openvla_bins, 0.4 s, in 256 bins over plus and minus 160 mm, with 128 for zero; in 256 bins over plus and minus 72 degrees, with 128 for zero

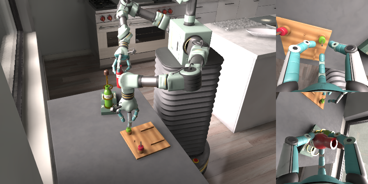R -107 -121 1404, -12 96 -25, -91 -20 -35, 44, tips 0 -32 146, 24 14 145, -28 14 146. L -47 148 1208, 0 84 55, -94 -19 29, 41, tips 0 29 147, 25 -14 147, -24 -14 146. Base. Camera 880, 0 -84 -55

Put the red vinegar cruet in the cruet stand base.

83 121 132 128 136 134 53 127 128 128 129 128 128 128 128 128 128 128 128 128 128 128 74 128 128 128 128 128 128 128 128 128 128 128 128
